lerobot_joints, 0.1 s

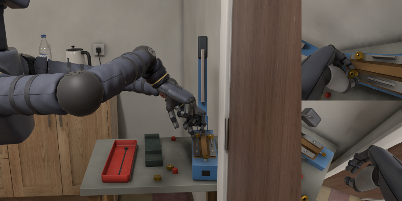R joints 98 42 -89 104 -118 86 -105, 591 -178 202, 0 0 -100, 97 -24 0, 11, tips 15 34 125, 23 59 125, 7 60 126, -10 40 66, -21 39 60. L joints 79 10 -82 65 37 -84 82, 702 62 80, 6 3 -100, -90 -44 -7, 8, tips 16 -32 124, 15 -64 125, 6 -45 65, -10 -43 58, -22 -41 52. Torso joints 678. Base. Camera 374 -1163 525, 13 96 -24, 99 -14 -2
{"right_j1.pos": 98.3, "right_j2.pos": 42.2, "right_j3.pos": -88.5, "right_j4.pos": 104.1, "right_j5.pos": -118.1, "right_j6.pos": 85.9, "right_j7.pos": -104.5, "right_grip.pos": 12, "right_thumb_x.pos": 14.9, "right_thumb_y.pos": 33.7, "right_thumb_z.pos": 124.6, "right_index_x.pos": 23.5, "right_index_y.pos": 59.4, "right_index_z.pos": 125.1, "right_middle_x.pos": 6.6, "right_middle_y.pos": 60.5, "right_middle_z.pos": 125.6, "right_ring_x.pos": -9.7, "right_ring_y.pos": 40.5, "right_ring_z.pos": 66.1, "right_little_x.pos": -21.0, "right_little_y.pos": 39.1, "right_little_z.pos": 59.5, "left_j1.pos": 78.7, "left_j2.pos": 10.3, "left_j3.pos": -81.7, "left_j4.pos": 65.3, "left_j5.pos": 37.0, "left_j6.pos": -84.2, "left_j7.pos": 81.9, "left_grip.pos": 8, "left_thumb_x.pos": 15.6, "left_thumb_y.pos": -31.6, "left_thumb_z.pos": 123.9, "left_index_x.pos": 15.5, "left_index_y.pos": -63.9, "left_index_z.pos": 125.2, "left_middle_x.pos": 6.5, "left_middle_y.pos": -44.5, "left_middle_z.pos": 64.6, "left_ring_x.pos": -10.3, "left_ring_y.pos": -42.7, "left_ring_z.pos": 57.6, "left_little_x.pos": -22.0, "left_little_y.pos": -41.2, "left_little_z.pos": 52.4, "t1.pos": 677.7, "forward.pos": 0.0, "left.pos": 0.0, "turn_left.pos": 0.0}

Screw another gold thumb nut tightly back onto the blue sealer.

{"right_j1.pos": 98.3, "right_j2.pos": 42.0, "right_j3.pos": -88.5, "right_j4.pos": 104.0, "right_j5.pos": -118.1, "right_j6.pos": 86.1, "right_j7.pos": -104.5, "right_grip.pos": 11, "right_thumb_x.pos": 14.9, "right_thumb_y.pos": 33.5, "right_thumb_z.pos": 124.6, "right_index_x.pos": 23.5, "right_index_y.pos": 58.8, "right_index_z.pos": 125.0, "right_middle_x.pos": 6.6, "right_middle_y.pos": 60.6, "right_middle_z.pos": 125.6, "right_ring_x.pos": -9.7, "right_ring_y.pos": 40.6, "right_ring_z.pos": 65.5, "right_little_x.pos": -20.8, "right_little_y.pos": 39.0, "right_little_z.pos": 59.5, "left_j1.pos": 78.2, "left_j2.pos": 14.3, "left_j3.pos": -81.3, "left_j4.pos": 69.4, "left_j5.pos": 38.9, "left_j6.pos": -77.9, "left_j7.pos": 72.8, "left_grip.pos": 0, "left_thumb_x.pos": 16.6, "left_thumb_y.pos": -48.6, "left_thumb_z.pos": 118.9, "left_index_x.pos": 17.5, "left_index_y.pos": -45.9, "left_index_z.pos": 119.2, "left_middle_x.pos": 6.4, "left_middle_y.pos": -44.6, "left_middle_z.pos": 64.5, "left_ring_x.pos": -10.5, "left_ring_y.pos": -42.8, "left_ring_z.pos": 57.2, "left_little_x.pos": -21.7, "left_little_y.pos": -41.2, "left_little_z.pos": 51.0, "t1.pos": 677.4, "forward.pos": 0.0, "left.pos": 0.0, "turn_left.pos": 0.0}
